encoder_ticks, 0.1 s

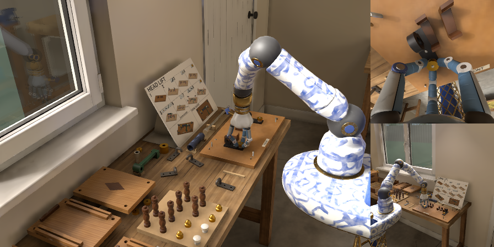R joints -19 46 -48 115 52 44 87, 454 -138 44, 0 0 -100, -85 -52 0, 20, tips 0 -19 146, 18 9 146, -13 9 145. Torso joints 519. Base. Camera -14 1174 893, 43 -77 -47, -88 -46 -5
1835,2574,1497,3352,2637,2546,3036,20,0,-19,146,18,9,146,-13,9,145,519,0,0,2048

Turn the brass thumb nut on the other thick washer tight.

1793,2615,1435,3350,2700,2588,3328,5,0,-17,145,15,8,145,-11,7,144,519,0,0,2048
